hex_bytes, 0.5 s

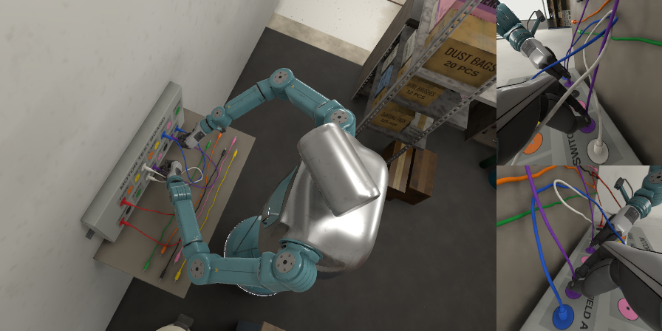R -124 1266 662, -73 62 28, -36 0 -93, 0, tips 17 37 125, 17 55 125, 6 44 67. L -182 1263 523, -73 61 30, -38 1 -93, 0, tips 17 -36 124, 16 -54 125, 7 -44 68. Base. Camera 1346, 12 91 40, 99 -14 0

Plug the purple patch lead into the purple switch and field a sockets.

7D67F78228027F980AFFF8097DB8147FF81B80E80180280B7D9804826800800800FFF8087EA7FE80380C7FB800800800805800801
